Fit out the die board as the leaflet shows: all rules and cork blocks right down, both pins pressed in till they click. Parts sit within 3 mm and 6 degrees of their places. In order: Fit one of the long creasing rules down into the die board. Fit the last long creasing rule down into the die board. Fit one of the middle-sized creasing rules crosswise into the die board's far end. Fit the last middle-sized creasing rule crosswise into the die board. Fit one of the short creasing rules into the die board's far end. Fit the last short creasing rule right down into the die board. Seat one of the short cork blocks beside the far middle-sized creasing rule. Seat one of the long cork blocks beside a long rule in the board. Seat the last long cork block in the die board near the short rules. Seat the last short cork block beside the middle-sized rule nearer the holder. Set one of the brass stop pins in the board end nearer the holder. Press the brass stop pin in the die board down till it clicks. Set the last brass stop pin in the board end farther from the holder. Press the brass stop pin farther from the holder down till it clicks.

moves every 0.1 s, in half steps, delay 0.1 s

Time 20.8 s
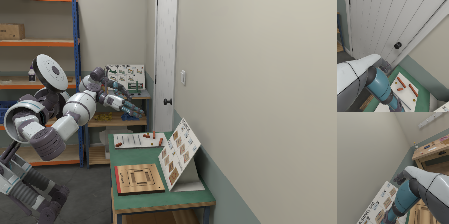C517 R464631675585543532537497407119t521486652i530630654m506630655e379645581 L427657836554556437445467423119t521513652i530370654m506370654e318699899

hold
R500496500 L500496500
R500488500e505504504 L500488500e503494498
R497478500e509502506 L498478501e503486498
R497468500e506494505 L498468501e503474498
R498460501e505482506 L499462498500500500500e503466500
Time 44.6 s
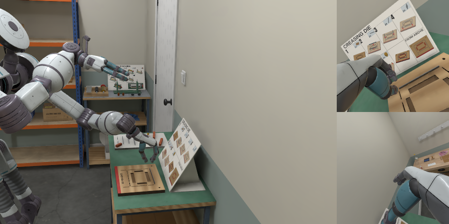C517 R451573632585543532537497407119t521486652i530630654m506630655e360599544 L481708687505600503403505476012t522459653i534426655m509426654e379677761

L466490612500502503500e461506599
L466492612e457502597
L469492613500502503500e456496595
L467494614e452494593
L467496614498500504500e449490592
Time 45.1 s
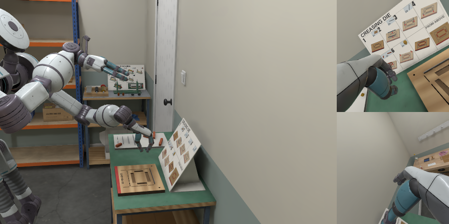C517 R451573632585543532537497407119t521486652i530630654m506630655e360599544 L473705715504600502403504477012t522459653i534426655m509426654e368679787

L467496614
L467496614500502503500
L466500612
L466500612500502503500
L468500611e439468585
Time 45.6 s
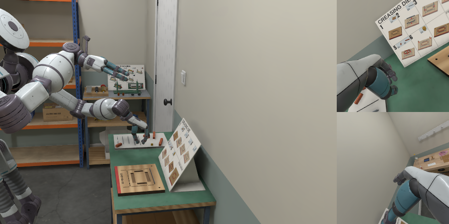C517 R451573632585543532537497407119t521486652i530630654m506630655e360599544 L464704744502600501402503478012t522459653i534426655m509426654e354676810

L467502614
L466504612500502503500
L466504612
L466506609
L470510604498500501500
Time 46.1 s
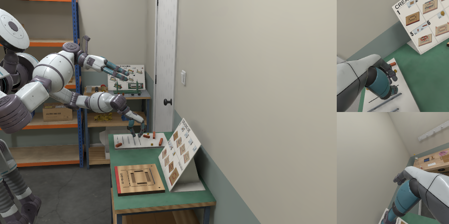C517 R451573632585543532537497407119t521486652i530630654m506630655e360599544 L456705773501600501402501480012t522459653i534426655m509426654e337667831

L473512597e442450556
L476514585498500501500
L478518571
L484526549
L491528532
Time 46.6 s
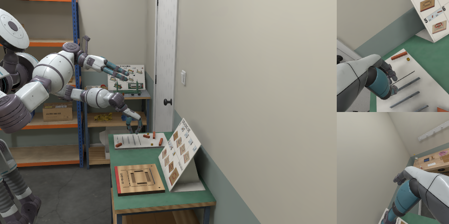C517 R451573632585543532537497407119t521486652i530630654m506630655e360599544 L450709795500600500402500480012t522459653i534426655m509426654e322656844

L496528515
L499522506500502500500
L500512500
hold
hold
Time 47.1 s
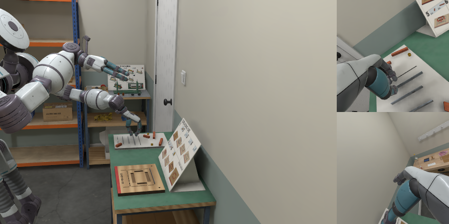C517 R451573632585543532537497407119t521486652i530630654m506630655e360599544 L449714798500600500402500481012t522459653i534426655m509426654e319655845

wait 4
L501504492
L504510482
L507516475
L507520475501498502500
L504520485
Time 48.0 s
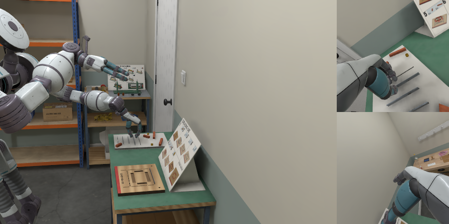C517 R451573632585543532537497407119t521486652i530630654m506630655e360599544 L450716795500600500402500481012t522459653i534426655m509426654e321658843

L501518494
L500512500
L499510498
L500508500
L500506500
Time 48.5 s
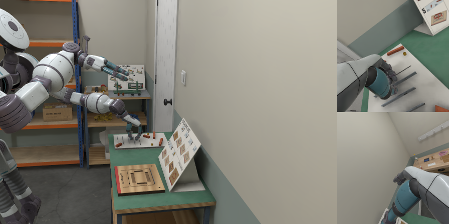C517 R451573632585543532537497407119t521486652i530630654m506630655e360599544 L450720793500600500402500480012t522459653i534426655m509426654e322661841

hold
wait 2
Lt500498500i500504500m500503500
Lt500496500i500505500m500505500
Li500506500m500505500
Lt500496500i500506500m500505500
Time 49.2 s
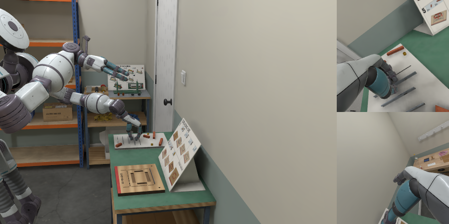C517 R451573632585543532537497407119t521486652i530630654m506630655e360599544 L450720793500600500402500480007t521456653i534429655m509429654e322661841

Lt500496500i500506500m500505500
Lm500504500
Lt499500500i499502499m500501500
Lt500496499i499503499m500501499
Lt501493497i499504498m500502498
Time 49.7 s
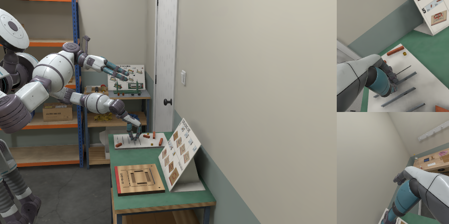C517 R451573632585543532537497407119t521486652i530630654m506630655e360599544 L450720793500600500402500480000t521454653i534434655m509434655e322661841

Lt501491497i499505498m499503498
hold
L497496500i499505498m500504498
L497486500
L500470500
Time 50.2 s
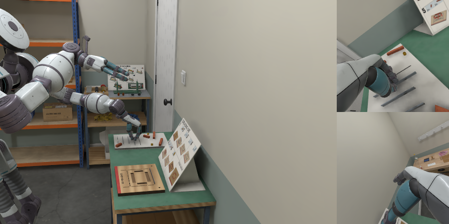C517 R451573632585543532537497407119t521486652i530630654m506630655e360599544 L450720793500600500402500480000t522453653i534435655m509434654e322661841

L500452497
L502448479
L504454448
L505466416e538520474
L507474398500500500500
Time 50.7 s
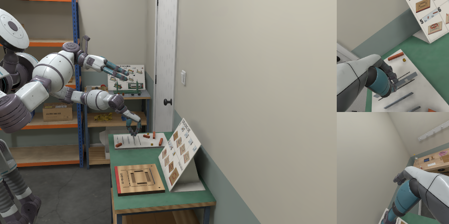C517 R450573632585543532537497407119t521486652i530630654m506630655e360599544 L450709786500600500402500480000t521453653i534435654m510434654e324660841

L508478390
L506484384499500498500
L506486384500500497500
L506488384e558540434
L506490384e562536432
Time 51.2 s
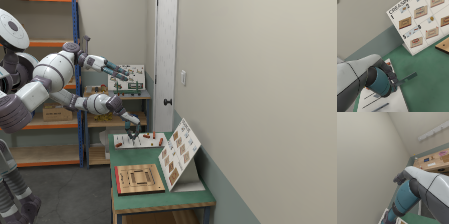C517 R451573632585543532537497407119t521486652i530630654m506630655e360599544 L451704758501600500402501480000t521453653i534435654m510434654e337670828

L506492384e560534426
L505494382502500499500e556534421
L508492382e557528418
L505496382e554526415
L506496384499500498500e550524413
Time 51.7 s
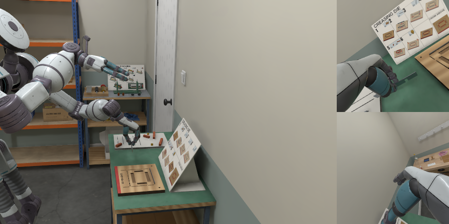C517 R451573632585543532537497407119t521486652i530630654m506630655e360599544 L453702728502600501402502480000t521453653i534435654m510434654e352679809

L506498384e549522412
L506500384500500497500e547518408
L506498384e545512407
L506498384e541508405
L506504384e537508403
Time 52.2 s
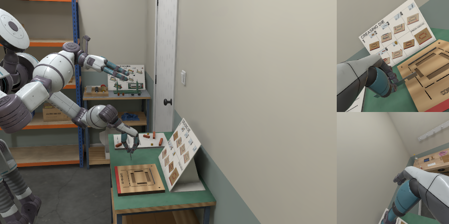C517 R451573632585543532537497407119t521486652i530630654m506630655e360599544 L454702698503600501402503479000t521453653i534435654m510434654e364684785

L506506384500500497500e533506403
L506508386e530502406
L504508395t502491498e525500412
L503512406e519498421
L503514420499498498500e512498432
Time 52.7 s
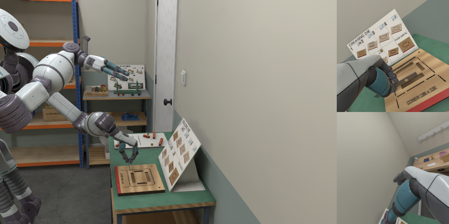C517 R451573632585543532537497407119t521486652i530630654m506630655e360599544 L455704669504600501402504479000t522453653i534435654m510434654e372685761

L504518438e506500448
L501528457
L501530477
L501524492
L500514497
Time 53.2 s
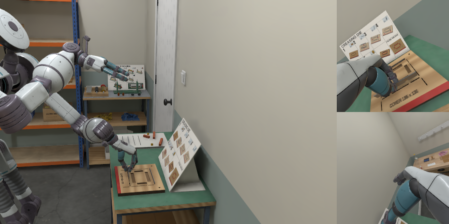C517 R451573632585543532537497407119t521486652i530630654m506630655e360599544 L456710656504600501402504478000t522453653i534435655m510434654e373685748

hold
L500502500
hold
hold
hold
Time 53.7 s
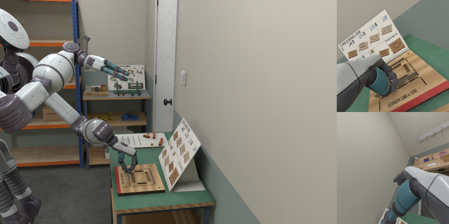C517 R451573632585543532537497407119t521486652i530630654m506630655e360599544 L456711656504600501402505478000t522453653i534435655m510434654e372686748

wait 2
L500502500
L501506502500498500500
L504510502497496500500
L504510502
L501510502
L500510500500498500500
